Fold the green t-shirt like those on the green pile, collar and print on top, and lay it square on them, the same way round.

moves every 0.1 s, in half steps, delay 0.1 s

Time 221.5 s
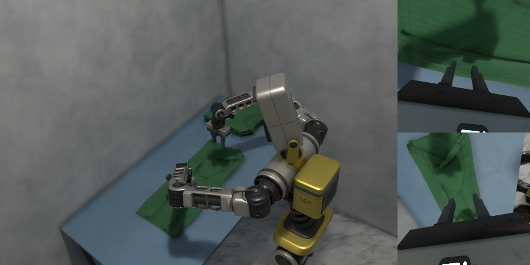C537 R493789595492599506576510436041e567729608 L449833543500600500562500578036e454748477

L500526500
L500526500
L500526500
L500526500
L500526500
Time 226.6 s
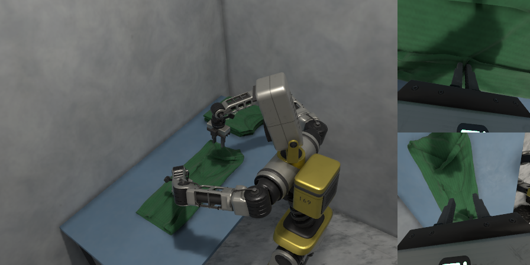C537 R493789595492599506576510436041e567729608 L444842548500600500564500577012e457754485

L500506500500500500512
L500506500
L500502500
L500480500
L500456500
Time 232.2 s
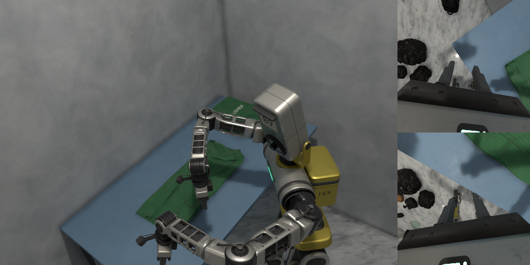C537 R473784491501600500490500600041e483727566 L435784427475597498490500599042e504724388

B500500580
B500500578
B500500575
B500500571
B500500567
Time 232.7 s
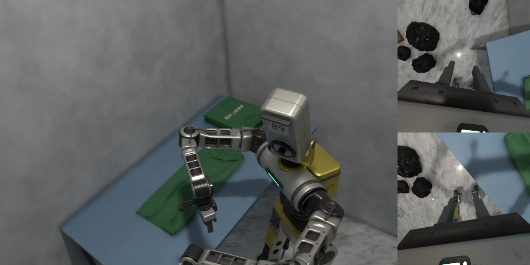C537 R477784463500600500461500592041e465727536 L460784390477597491461500592042e537724373

R501500502 B500500563
B500500557
B500500551
B500500545
L498500501 B500500539
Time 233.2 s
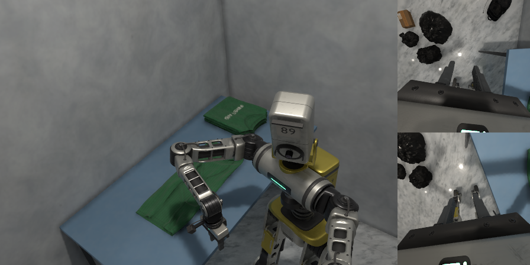C537 R485784443500600500442500581041e457727511 L484784369480597486442500581042e564724369

B500500533
R498500501 L499500502 B500500526
B500500518
R499500502 L499500502 B500500510
L498500501 B502500503
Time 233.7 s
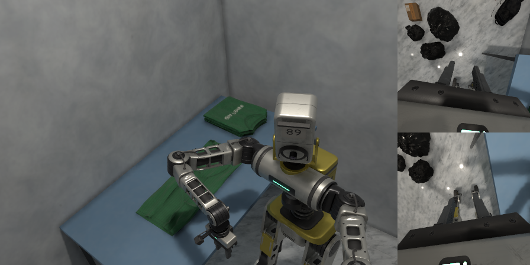C537 R490784435500600500434500575041e455727498 L496784361481597484434500575042e578724369

B512500500
B528500500
B542500500
B550500500
B550500501
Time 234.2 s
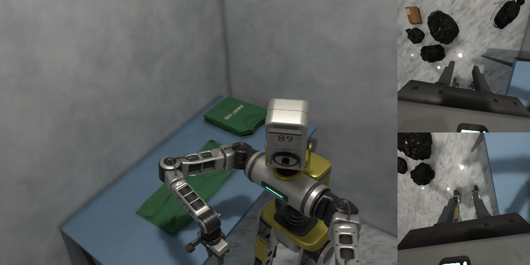C537 R480784426500600500434500575041e447727491 L486784352481597484434500575042e571724362

L501498502500502500500 B541500501
B527500500
hold
B501500496
B499500489
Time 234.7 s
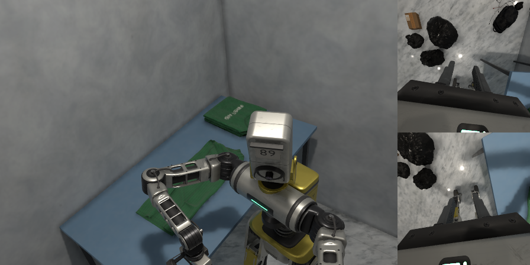C537 R468784415501600500434500575041e433727478 L474784341482597484434500575042e557724350

B501500481
B503499473
R498500501 L498502501 B504499466
B505500459
L498500501 B505500453
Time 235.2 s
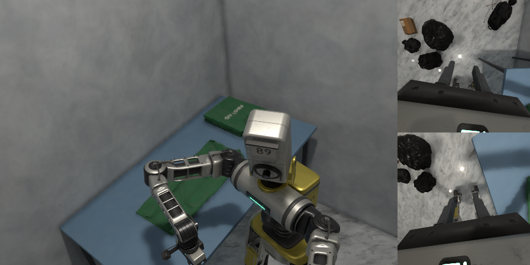C537 R463784423500600500441500581041e433727488 L462784349480597486442500581042e546724349

B506500447
B507500441
R499500502 B507500436
B507499431
L501500502 B508499427
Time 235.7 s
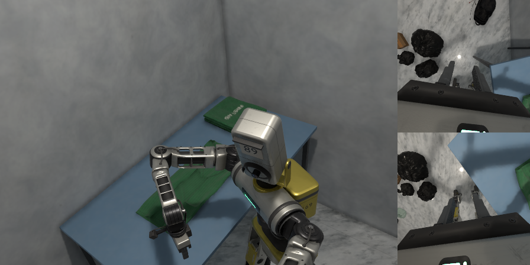C537 R451784441500600500461500592041e436727509 L434784368477597491461500592042e518724350

B508500424
B508500422
L500500500 B509499419
B509499417
L499500502 B509499417
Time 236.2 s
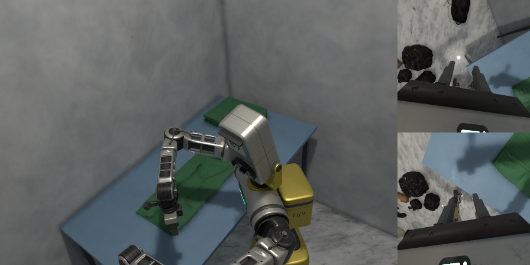C537 R443784469500600500489500599041e449727538 L405784404475597498490500599042e481724362

B509499417
B509499418
B508500419
B508500422
B508500425
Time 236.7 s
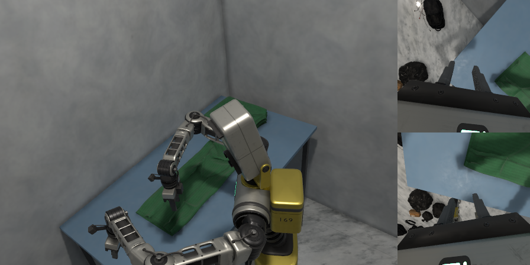C537 R444784499500600500521500598041e470727563 L388784449476597505521500598042e446724386

B508499428
B507499431
B507499436
B506500442
L499500498 B506500448
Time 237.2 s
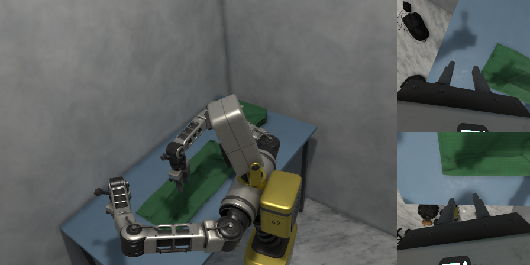C537 R451784523500600500545500589041e494727578 L384784490478597511546500589042e424724414

R499500498 B505500454
L499500498 B504500460
B503500467
B503500474
L499500498 B502500482
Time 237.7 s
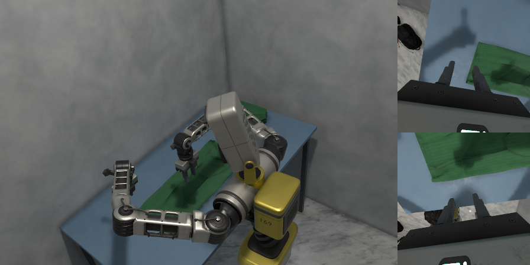C537 R458784535500600500559500581041e511727584 L387784513480597515559500581042e414724434

L499500498 B501500489
R499500498
L499498498
hold
hold
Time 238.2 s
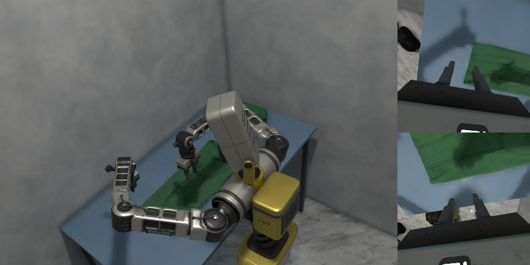C537 R460784537500600500561500579041e515727584 L388784517481597515561500579042e412724438

hold
R500502500 L500502500
R500510500e500510500 L500510500e500510500
R500522500e500522500 L500522500e500522500
R500534500e500534500 L500534500e500534500
R500544500e500542500 L500546500e500542500
R500554500e500550500 L500556500e498548501
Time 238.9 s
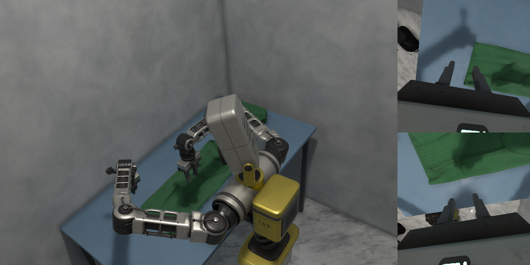C537 R460787537500600500561500579041e514732584 L388787517481597515561500579042e412729438

R500550500e500546500 L500550500e500546500
R500546500e500544500 L500544500e500544500
R500540500e500542500 L500540500e500542500
R500540500e500542500 L500540500e500540500
R500540500e500540500 L500538500e500540500
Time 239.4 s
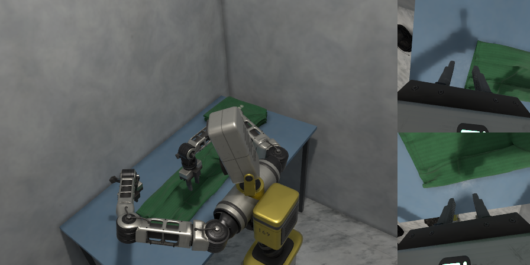C537 R460802537500600500561500579041e514744584 L388802517481597515561500579042e412741438

R500538500e500540500 L500538500e500540500
R500538500e500538500 L500540500e500540500
R500538500e500538500 L500538500e500540500
R500540500e500540500 L500538500e500540500
R500536500e500540500 L500536500e500538500
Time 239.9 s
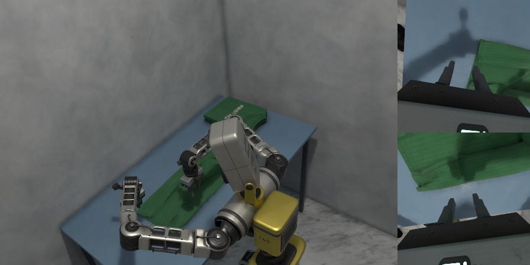C537 R460813537500600500561500579041e514755584 L388812517481597515561500579042e412752438

R500530500e500534500 L500530500e502534499
R500516500e502522499 L500516500e502522499
hold
L500500500
hold
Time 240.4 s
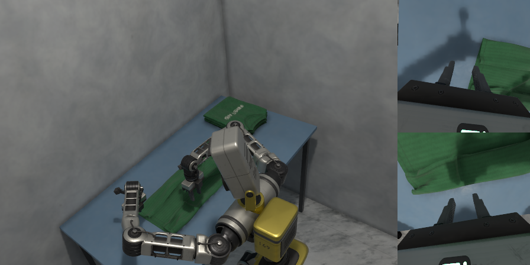C537 R460819537500600500561500579041e515762584 L388818517480597515561500579042e412759438

hold
hold
R482512482502500499500 L498510515502500499500
R465520466 L494520529504502499500
R457524460503502497500 L491524536504502499500
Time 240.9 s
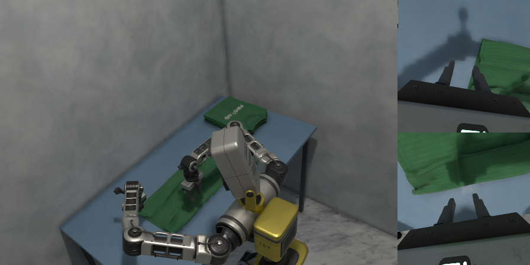C537 R458820536500600500561500579041e513762583 L388819518481597516561499579042e412760439

R457522460503502497500 L491522536504500499500
R459522460504502499500 L493522535504500499500
R460522462504502499500 L493522535506502498500
R460524462 L493522535
R457522460501500498500 L491522536504502501500
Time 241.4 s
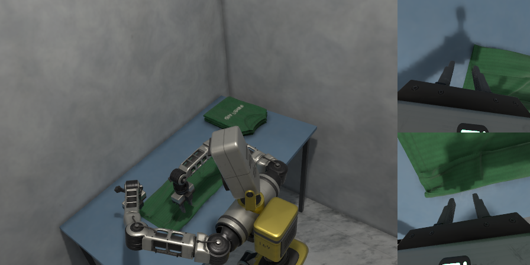C537 R447826525503600503562496578041e498765572 L386825528482596520562495578042e412764447

R457522460503500497500 L491522536506502500500
R459522460504502499500 L493522533
R459522460 L493522535504500499500
R460522462502502499500 L494522537506500498500
R460524462503502497500 L491522536506502498500
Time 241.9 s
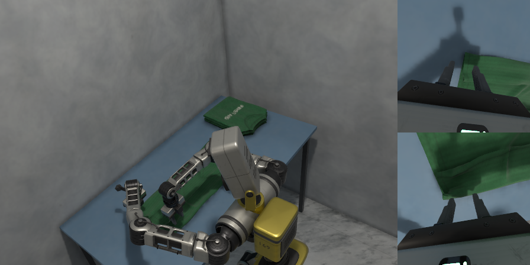C537 R436832514505600506563492577041e487769558 L384831537483596524563492577042e414769456

R460522463 L492522531504502501500
R475522478 L495522520
R491522492 L500522506
R500522500501500502500 L500522500
R500522500 L500524500
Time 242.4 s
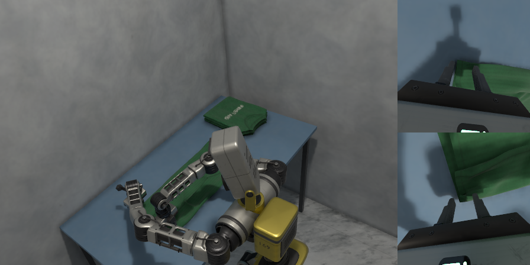C537 R428838507507600507563490577041e482774545 L382837544484595527564489576042e416774462

R500524500 L500524500
R500524500 L500522500
R500522500 L500522500
R500520500 L500522500
R500514500 L500514500
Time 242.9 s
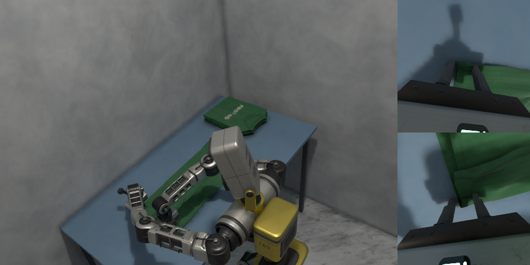C537 R428844507506600507563490577041e482777545 L382844544484595527563489577042e416777463

hold
hold
hold
R502504501500500500496 L501504502501500498495
R503504503500500500491 L503504503501500498490
R504502507 L504504505503500497500
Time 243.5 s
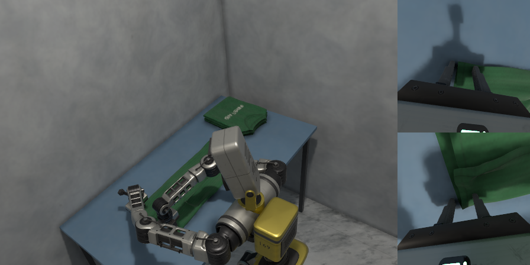C537 R428846507506600507564491577038e482778545 L382845544484595527563489576037e416778463

R504502505500500500493 L506502507503500497492
R504502505 L506504507503500497500
R504502505500500500495 L506502507503500497496
R504502505 L505502505505500495500
R504502505499500498495 L504502505505500495495
